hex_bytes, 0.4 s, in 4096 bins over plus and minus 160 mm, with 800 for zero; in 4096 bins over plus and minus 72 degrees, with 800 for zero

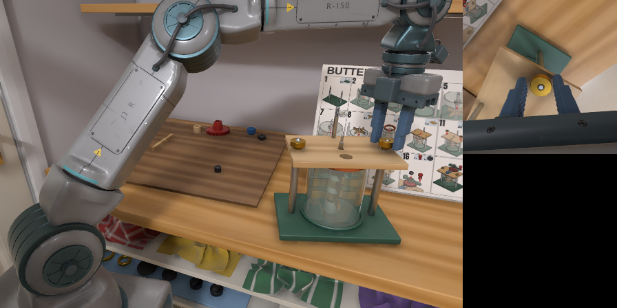R 283 211 524, 0 100 -1, 54 -1 -84, 33. Base. Camera 390, 0 42 91, 100 0 0

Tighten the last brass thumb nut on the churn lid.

7FC8068027F98092B2B27800800800
